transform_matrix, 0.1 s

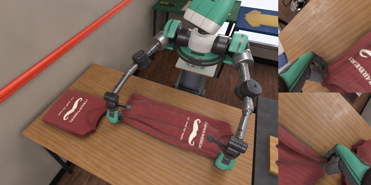R 634 -302 830, -59 -1 -81, 81 0 -59, 0, tips 16 42 123, 16 58 125, 4 56 125, -13 51 121, -28 53 109. L 629 288 831, -59 0 -81, -81 0 59, 0, tips 17 -45 121, 20 -61 125, 5 -59 124, -13 -55 122, -27 -56 109. Base. Camera 1127 102 1746, -59 -32 -74, -45 89 -3
right matrix: 0.000 0.809 -0.588 0.634 1.000 -0.004 -0.007 -0.302 -0.008 -0.588 -0.809 0.830; gripper: 0.000; thumb: 0.016 0.042 0.123; index: 0.016 0.058 0.125; middle: 0.004 0.056 0.125; ring: -0.013 0.051 0.121; little: -0.028 0.053 0.109
left matrix: 0.003 -0.809 -0.588 0.629 -1.000 -0.003 -0.002 0.288 0.000 0.588 -0.809 0.831; gripper: 0.000; thumb: 0.017 -0.045 0.121; index: 0.020 -0.061 0.125; middle: 0.005 -0.059 0.124; ring: -0.013 -0.055 0.122; little: -0.027 -0.056 0.109
base: 0.000 0.000 0.000

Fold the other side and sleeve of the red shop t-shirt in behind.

right matrix: -0.001 0.816 -0.579 0.639 1.000 -0.005 -0.009 -0.303 -0.010 -0.579 -0.815 0.828; thumb: 0.019 0.072 0.106; index: 0.020 0.037 0.117; middle: 0.004 0.048 0.121; little: -0.027 0.053 0.109
left matrix: 0.004 -0.817 -0.577 0.633 -1.000 -0.003 -0.004 0.289 0.001 0.577 -0.817 0.828; thumb: 0.019 -0.070 0.107; index: 0.020 -0.041 0.117; middle: 0.004 -0.051 0.121
